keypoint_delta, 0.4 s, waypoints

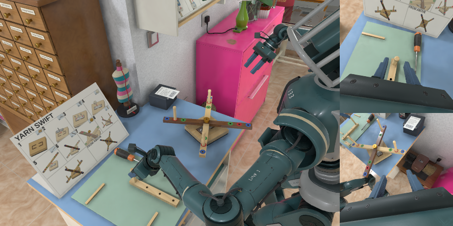R 346 671 1119, -62 77 -15, -24 0 97, 55. L -178 801 635, -57 75 34, 51 0 86, 42. Base. Camera 909, -4 64 77, 100 6 0

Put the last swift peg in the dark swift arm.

R500500500 L483556510502502500502501501 B500500500
